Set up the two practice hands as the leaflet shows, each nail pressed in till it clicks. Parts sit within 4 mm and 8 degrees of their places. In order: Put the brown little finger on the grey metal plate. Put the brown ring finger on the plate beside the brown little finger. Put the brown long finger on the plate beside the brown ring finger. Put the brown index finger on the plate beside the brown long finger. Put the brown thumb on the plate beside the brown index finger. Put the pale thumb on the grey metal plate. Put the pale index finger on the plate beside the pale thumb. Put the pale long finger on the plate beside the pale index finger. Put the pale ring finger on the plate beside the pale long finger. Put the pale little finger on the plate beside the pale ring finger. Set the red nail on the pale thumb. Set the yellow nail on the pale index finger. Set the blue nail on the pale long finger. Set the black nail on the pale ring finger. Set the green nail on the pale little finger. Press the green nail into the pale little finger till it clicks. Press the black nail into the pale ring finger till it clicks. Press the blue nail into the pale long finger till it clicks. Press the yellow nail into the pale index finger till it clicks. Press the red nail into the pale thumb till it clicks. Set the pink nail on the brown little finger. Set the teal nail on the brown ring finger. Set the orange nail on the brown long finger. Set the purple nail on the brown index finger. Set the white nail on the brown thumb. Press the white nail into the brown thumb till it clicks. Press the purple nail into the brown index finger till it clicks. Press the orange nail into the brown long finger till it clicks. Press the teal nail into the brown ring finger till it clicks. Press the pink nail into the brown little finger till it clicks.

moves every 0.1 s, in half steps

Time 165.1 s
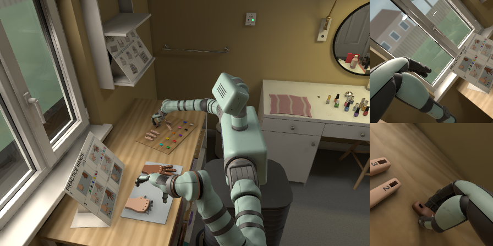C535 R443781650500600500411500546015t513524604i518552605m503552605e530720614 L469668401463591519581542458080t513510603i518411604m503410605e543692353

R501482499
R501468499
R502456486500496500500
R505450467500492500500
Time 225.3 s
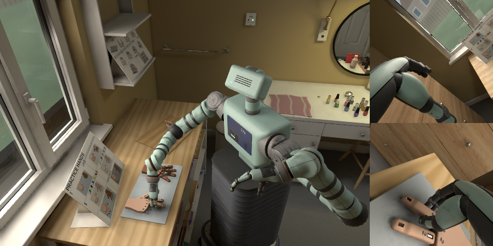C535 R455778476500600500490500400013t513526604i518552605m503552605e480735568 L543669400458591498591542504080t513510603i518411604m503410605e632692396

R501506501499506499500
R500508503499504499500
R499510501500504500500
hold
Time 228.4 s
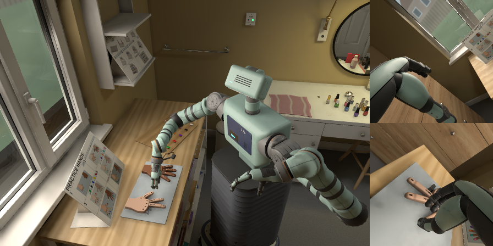C535 R457767501499600499471499404023t513522604i518557605m503557605e483731594 L543668400458591498591542504080t513510603i518411604m503410605e632692396

R508494609500518497500e537476597
R508494609500518497500e541468595
R505494609501518499500e548462591
R505496609501518499500
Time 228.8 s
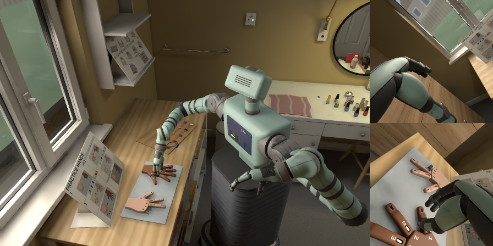C535 R458766525500600499458499409023t513522604i518557605m503557605e493724615 L543668400458591498591542504080t513510603i518411604m503410605e632692396

R508496609501518499500m501499500
R508498609501516501500
R507498607501516501500e561438567
R507498607501518499500e563436558
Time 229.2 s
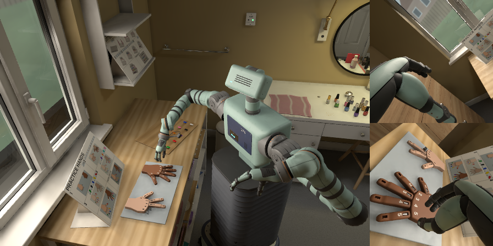C535 R459766549499600499446499416023t513522604i518557605m504557605e506711633 L543668400458591498591542504080t513510603i518411604m503410605e632692396

R507500607501518499500e562436547
R507500607500518500500e566442540
R508500609500518500500e567450533
R508502609503518500500e571464528
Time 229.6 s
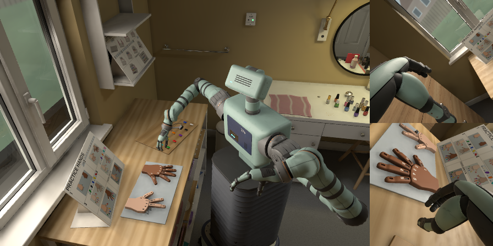C535 R461766572500600499435499424023t513522604i518557605m504557605e521698642 L543669400458591498591542504080t513510603i518411604m503410605e632692396

R507502607503518500500
R505504609501518501500
R507504610501520501500
R507504610503520500500
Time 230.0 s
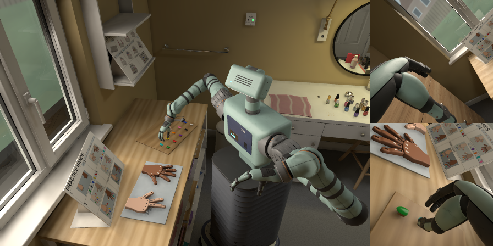C535 R462767596500600499425499434023t513522604i518557605m504557605e536694646 L543668400458591498591542504080t513510603i518411604m503410605e632692396

R507506610501518499500
R507506610500518500500
R507506610501518501500
R507508607503518500500
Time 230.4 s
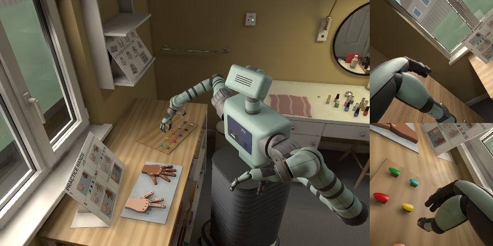C535 R463768620500600499417499444023t513522604i518557605m504557605e547696646 L543668400458591498591542504080t513510603i518411604m503410605e632692396

R506508602501518499500
R505506588500516500500
R505506573501514501500
R503504554503510500500
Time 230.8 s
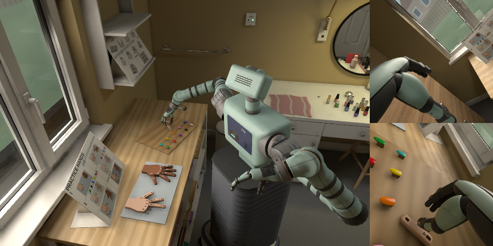C535 R464770640500600499411499455023t513522604i518557605m504557605e551701645 L543668400458591498591542504080t513510603i518411604m503410605e632692396

R502502537503506500500
R501500520
hold
hold
